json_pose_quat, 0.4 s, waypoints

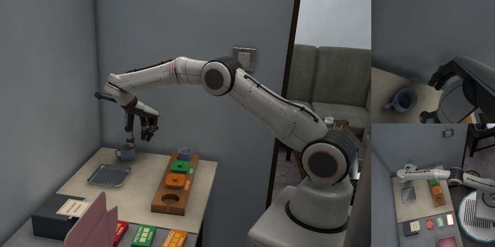R 802 -117 94, -4 0 -100, 8 -100 0, 69, tips 21 21 176, 34 111 178, 9 112 178, -14 57 94, -30 55 85. Base. Camera -96 914 708, 51 -78 -37, -83 -56 4
{"arm": {"position": [0.802, -0.117, 0.094], "rotation": [0.001, -0.999, -0.040, 0.018], "gripper": 0.069, "thumb": [0.021, 0.021, 0.176], "index": [0.034, 0.111, 0.178], "middle": [0.009, 0.112, 0.178], "ring": [-0.014, 0.057, 0.094], "little": [-0.030, 0.055, 0.085]}, "base": [0.000, 0.000, 0.000]}

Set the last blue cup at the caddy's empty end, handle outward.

{"arm": {"position": [0.847, -0.095, 0.082], "rotation": [0.001, -0.991, -0.135, 0.009], "thumb": [0.021, 0.022, 0.176], "little": [-0.029, 0.055, 0.085]}}
